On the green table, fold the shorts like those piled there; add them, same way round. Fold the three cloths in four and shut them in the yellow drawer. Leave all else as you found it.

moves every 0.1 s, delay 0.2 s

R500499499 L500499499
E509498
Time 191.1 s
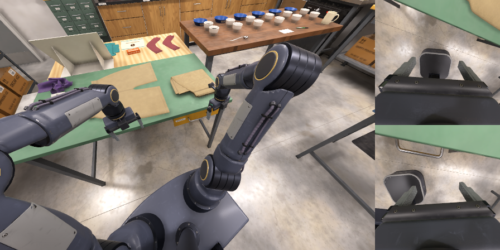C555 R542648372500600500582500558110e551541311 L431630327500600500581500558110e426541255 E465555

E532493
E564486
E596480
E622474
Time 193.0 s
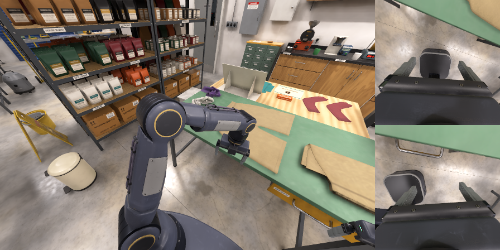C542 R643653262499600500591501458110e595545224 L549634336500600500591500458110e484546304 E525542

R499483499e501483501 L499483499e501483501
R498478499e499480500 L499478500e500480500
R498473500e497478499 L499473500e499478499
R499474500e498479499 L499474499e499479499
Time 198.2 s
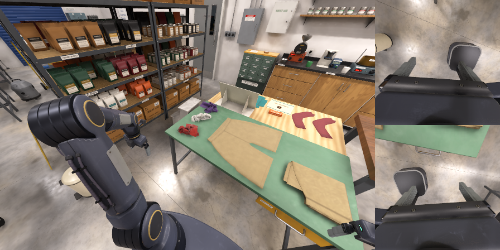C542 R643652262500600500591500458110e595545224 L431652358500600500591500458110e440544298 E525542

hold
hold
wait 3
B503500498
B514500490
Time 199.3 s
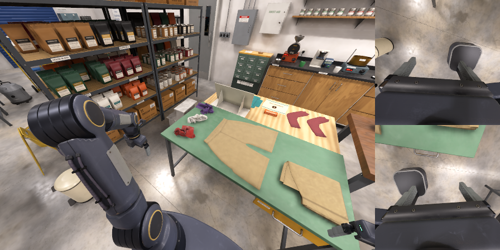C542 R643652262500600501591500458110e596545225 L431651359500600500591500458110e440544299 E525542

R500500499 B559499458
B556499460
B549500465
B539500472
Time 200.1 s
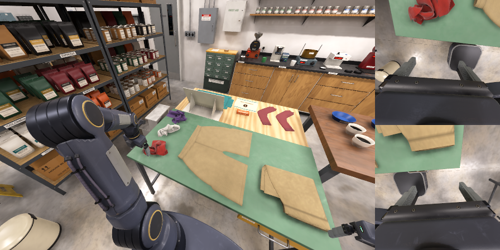C542 R643653261499600500591500458110e594545222 L430651357500600500591500458110e439543296 E525542

hold
hold
hold
hold
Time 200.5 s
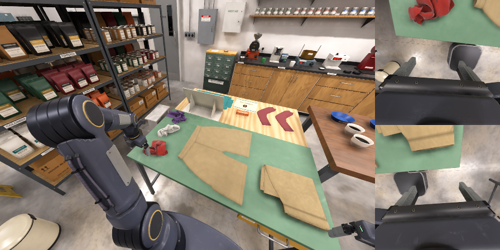C542 R643652262500600500591500458110e595545224 L431651358500600500591500458110e440543298 E525542

hold
E500501
E486508
E459522
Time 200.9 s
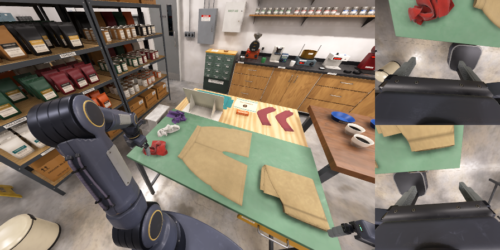C542 R643652262500600500591500458110e595545224 L431651358500600500591500458110e440543298 E525542

E430536
E414545
E419542
E444529
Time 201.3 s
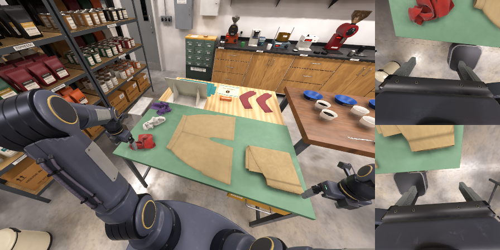C548 R634650289500600500597500476110e594543243 L408649344500600500597500476110e428541286 E514548

hold
hold
hold
hold
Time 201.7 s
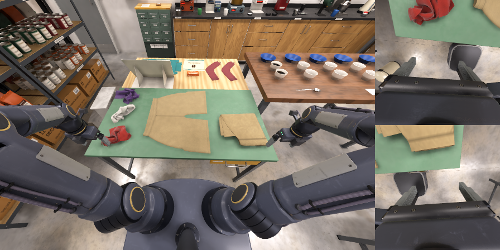C555 R616648321500600500600500500110e588541266 L383647320500600500600500500110e416539269 E500555

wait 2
R496496502500493500500
R493492504500487500500
R492490505500484500500
R492491505500484500500
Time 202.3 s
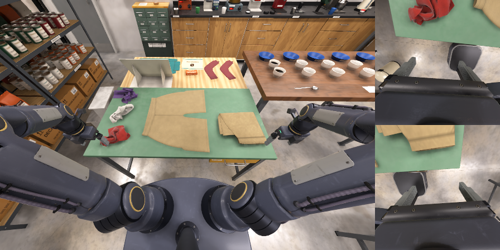C555 R615647322499600500600501504110e588541267 L383647320500600500600500501110e416539269 E500555

R492491504500485500500
R492491505500484500500
R492491505500485500500
R492491505500485500500
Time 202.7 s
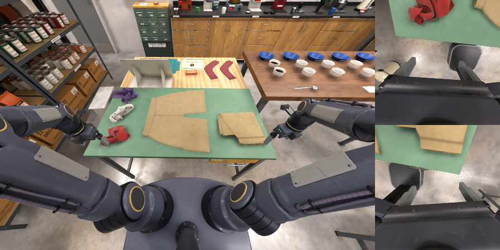C555 R611643325500600500596501528110e587540266 L383647319500600500600500501110e416539269 E500555

R492491504501485500500
R492491504501485500500
R491491505500484500500
R492491505500484500500
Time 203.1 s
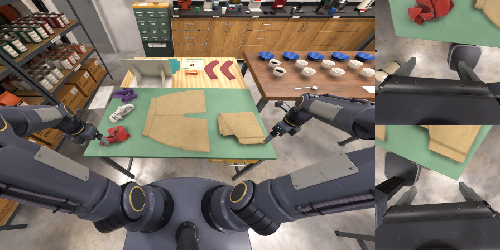C555 R607639327500600500585500552110e586539264 L383647319500600500600500501110e416539269 E500555

R492491505500485500500
R492491505500485500500
R492491505500484500500
R492491504500485500500
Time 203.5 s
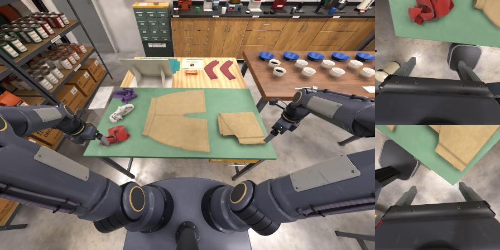C555 R604636330500600500573500569110e585539264 L383647319500600500600500501110e416539269 E500555

R492491504500485500500
R492491505500484500500
R492491505500484500500
R492492505500485500500
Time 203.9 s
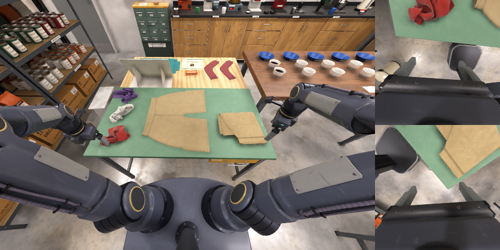C555 R600632333500600500551500586110e585539264 L383647319500600500600500501110e416539269 E500555

R492491505500485500500
R493492504500486500500
R495495502500491500500
hold
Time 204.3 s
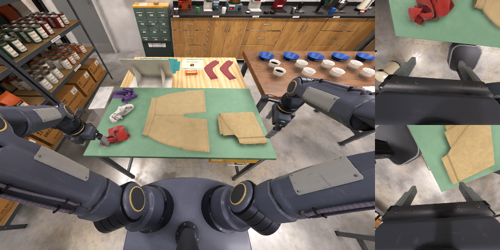C555 R597628335500600500533500595110e585539264 L383647319500600500600500501110e416539269 E500555

hold
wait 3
R501499498
hold
hold
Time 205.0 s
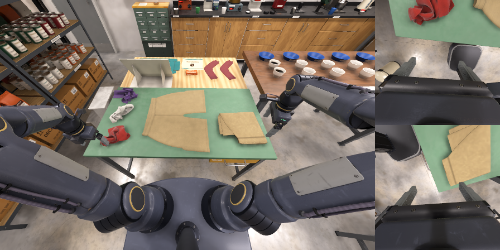C555 R595627336500600500525500597110e585539264 L383647319500600500600500501110e416539269 E500555

hold
B502501500
B510502500
B521504500
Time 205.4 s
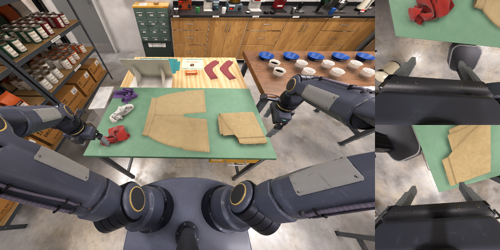C555 R596627336500600500525500597110e584538264 L383647319500600500600500501110e416539269 E500555

B532507500
R499500502500500500500 B541510500
R499500501 B548511500
B555513501
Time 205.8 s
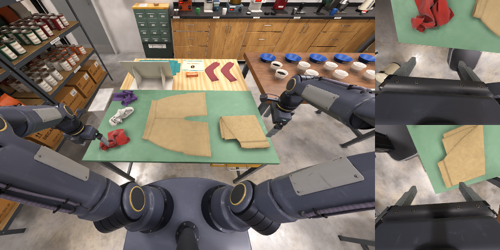C555 R595627336500600500525500597110e584538264 L382647320500600500600500501110e416539269 E500555

B559514501
B562514500
B564514500
B564514500
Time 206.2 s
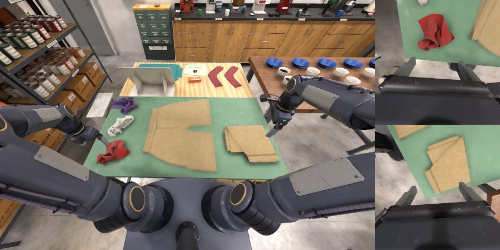C555 R596627336500600500525500597110e585538264 L383647320500600500600500501110e416539269 E500555

R500499499 B561514500
B556513501
B548511501
B542510500
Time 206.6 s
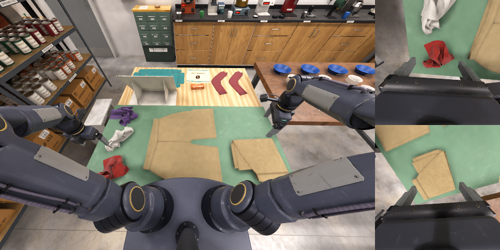C555 R596627335500600500525500597110e585538260 L383647319500600500600500501110e417539265 E500555

B532508500
B523505500
B512502500
hold
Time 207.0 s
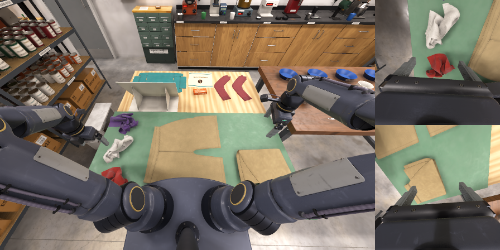C555 R596627335500600500525500597110e585538261 L383647319500600500600500501110e417539266 E500555

hold
hold
hold
hold
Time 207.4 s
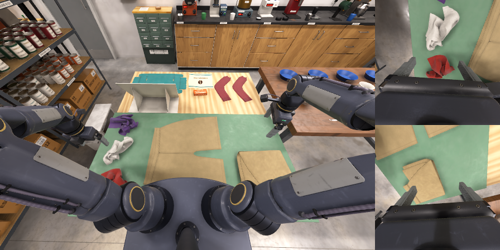C555 R596627335500600500525500597110e584538264 L383646319500600500600500501110e416539269 E500555

hold
hold
R494504507500493500497 L507502505500500500497
R489510516500486500493 L515506512500500500493
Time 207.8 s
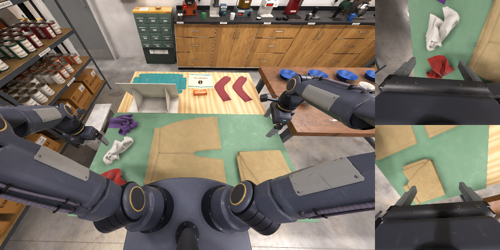C555 R596627335500600500525500597110e584538264 L383647319500600500600500501110e416539269 E500555

R487512520500484500500 L518507516
R487511520500484500490 L517506515500500500490
R486510519500484500500 L517506513
R486511518500484500496 L517507513500500500495
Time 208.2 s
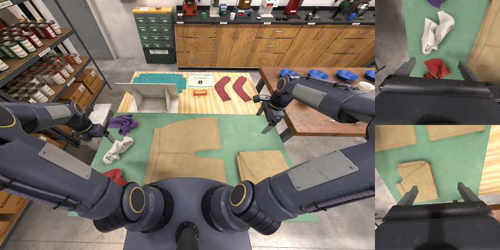C555 R591631342500600500506500600100e587541270 L388649325500600500600500500108e416539272 E500555

R487511518501484500500 L517507514
R487511519501484500496 L517506514501500500497
R487511519500484500500 L517506514
R487510519500484500497 L517506514500500500496
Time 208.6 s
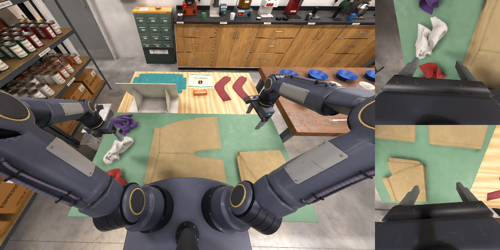C555 R584637352500600500478500598092e589545281 L397653332500600500600500500092e417541278 E500555

R487510519501484501500 L517507514
R486511519501484500496 L517507515500500500497
R487511518500485500500 L516506514
R486511518500484500497 L517506514501500500497
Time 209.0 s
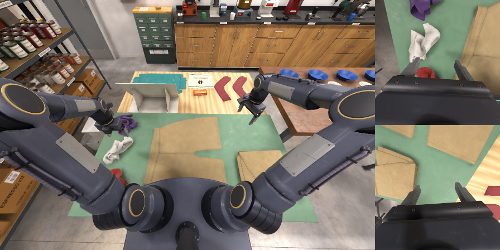C555 R578642361500600500455500589085e590551290 L404656339499600499600501501085e419543285 E500555

R487511519500484500500 L517506514
R487510519501484500497 L517506514500500499496
R487510519501484500500 L517507514
R487511518500484500496 L517507514500500500496
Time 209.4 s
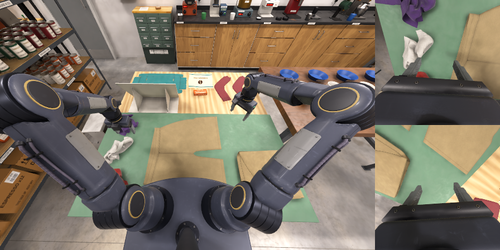C555 R573647369500600500436500577079e590555298 L411659345500600500600500501078e421544289 E500555

R486513519500484500500 L518508515
R486515519500484500496 L518510515500500500496
R485522520501485500500 L521516517
R484530520501485500496 L523521518501500500496
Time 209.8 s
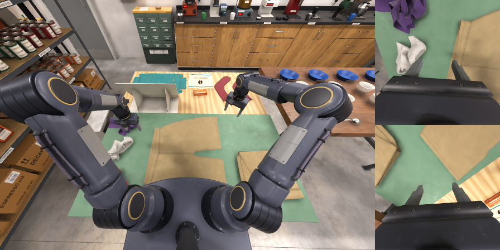C555 R566653378500600499418500557071e587564309 L419663353500600499600500501070e425548298 E500555

R485533520500485500500 L523524518
R485532519500485500496 L524524518500500500497
R484532519501485500500 L524524519
R485532519501485500496 L524523518501500500496
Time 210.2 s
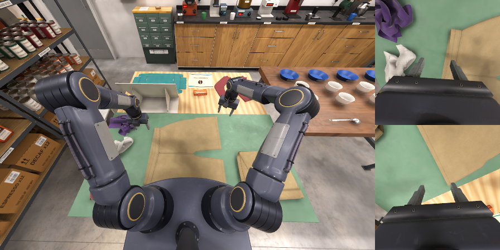C555 R559667388500600499407500536063e583577320 L430674361500600499600500501063e431556309 E500555

R484533520500485500500 L524524518
R484532520500485500496 L523524519501500500495
R484533519501485500500 L524524519
R486530518501486500500 L522522517
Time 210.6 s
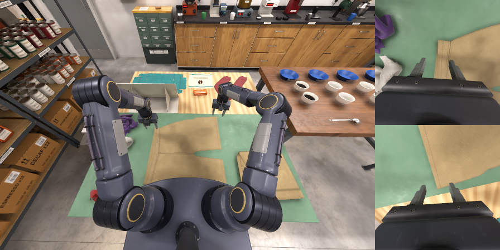C555 R552682397500600499401500513055e576592329 L441685370500600500600500501054e437565320 E500555

R491519510501491500500 L514513509
L505504502
R500498499
hold
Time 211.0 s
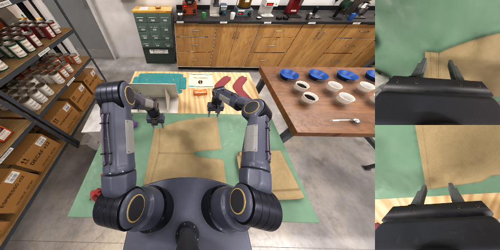C555 R548691402500600500400500499055e571601333 L447691375500600500600500501054e442572324 E500555

hold
hold
L499499500
R499498499
hold
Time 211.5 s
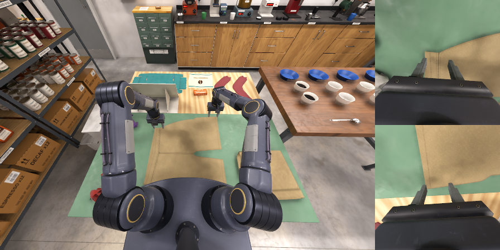C555 R548691402500600500400500500055e571601333 L447691375500600500600500501054e442572324 E500555

L500499499
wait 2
R500500499 L500500499
R499503499 L501502499
R499505499 L502504499
R498505499 L502505499
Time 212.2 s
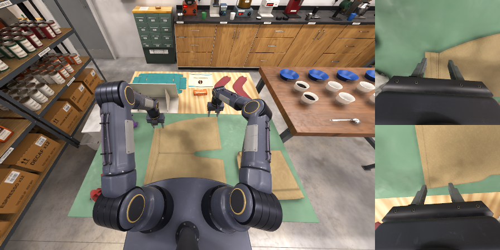C555 R548691402500600500400500500055e571601333 L447691375500600500600500501054e442572324 E500555

R498504499 L502505499
R498504499 L502505499
R498504499 L502505499
R499504499 L501504499
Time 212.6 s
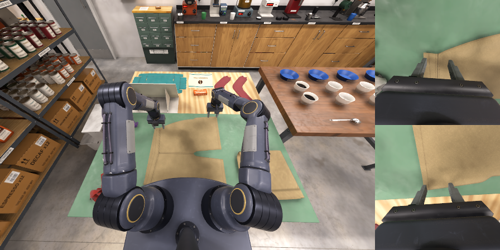C555 R547693402500600500400500500055e570603333 L447693375500600500600500501054e442573325 E500555

R499504499 L500503499
R500504498 L500503499
R500503499 L500504499
R500503499 L500504499
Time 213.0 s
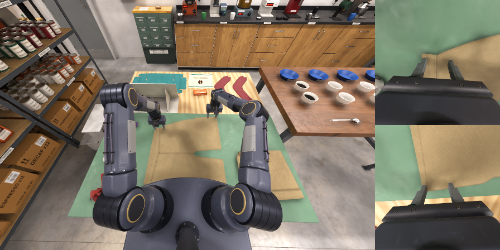C555 R547696402500600500400500500055e569605334 L448696375500600500600500501054e443575326 E500555

R500503499 L500504499
R500503499 L500503499
R500504499 L500503499
R500504498 L500503499
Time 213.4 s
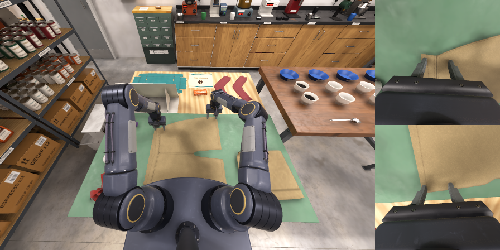C555 R547697402500600500400500500055e569605334 L448698375500600500600500501054e443576327 E500555

R500504498 L500504499
R500499499 L500499499
hold
hold
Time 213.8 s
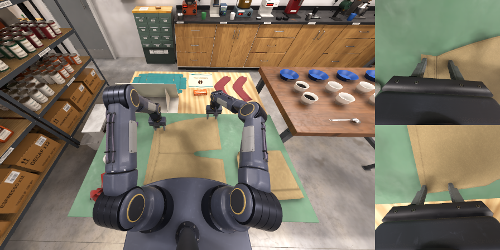C555 R547699402500600501400500500055e569607334 L448699375500600500600500501054e443577328 E500555

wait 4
R500500498 L500500499
R500501498 L500501499
R500502498 L500502499
L500502499
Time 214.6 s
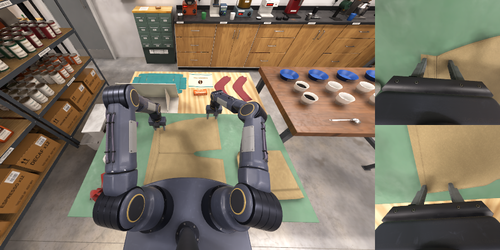C555 R547699402500600500400500500055e569606334 L448699375500600500600500501054e443577327 E500555

R500502499
R500503499499500500494 L500502499500500500495
R499503498 L501502499
R498502499500500501490 L502502499499500499490
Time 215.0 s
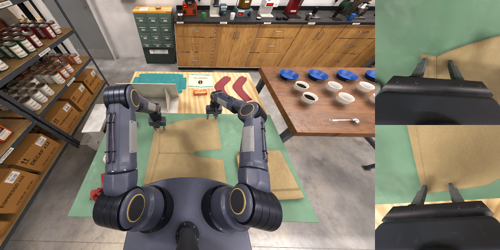C555 R547699402500600500400500500055e569607335 L448699375499600501600501501054e443578328 E500555

R497502499 L503503499
R498502499500500500493 L502502499500500500494
R497502499 L503502499
R497502499500500500494 L503502498500500499494
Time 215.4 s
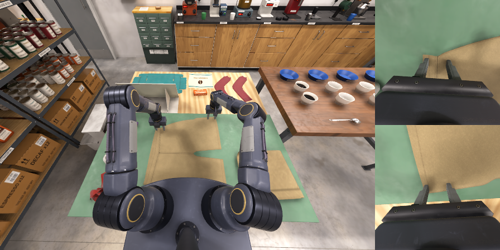C555 R546699402500600500400500500039e569607335 L449699375500600500600500501039e443578328 E500555

R497502499 L504502498
R497502499500500501495 L503502498500500500494
R497502499 L504502498
R497502499500500500494 L503502499500500499494
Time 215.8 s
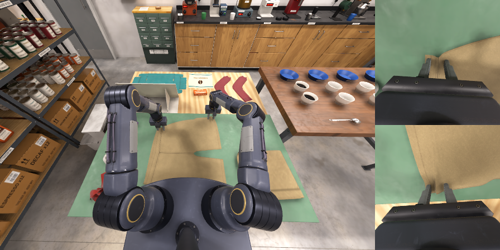C555 R545699402500600499400500499028e568607335 L450699375499600500600501501027e444578328 E500555

R496502499 L503502499
R497502499501500500494 L503502499500500500494
R497502498 L504502499
R497502498500500501495 L504502498500500499494
